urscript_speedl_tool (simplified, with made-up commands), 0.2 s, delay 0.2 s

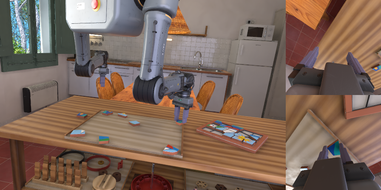R 221 350 986, 0 100 0, 72 0 -70, 39. L -284 290 1484, 0 100 0, 26 0 -96, 94. Base. Camera 423, 2 23 97, 100 -7 0

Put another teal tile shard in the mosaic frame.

right: speedl(in_tool([0.115, 0.082, 0.002, -0.03, 0.02, -0.75]), a=5)
right: rq_move(158)
left: speedl(in_tool([0.000, 0.000, 0.000, 0.00, 0.00, 0.00]), a=5)
left: rq_move(0)
set_base([0.000, 0.000, 0.00])
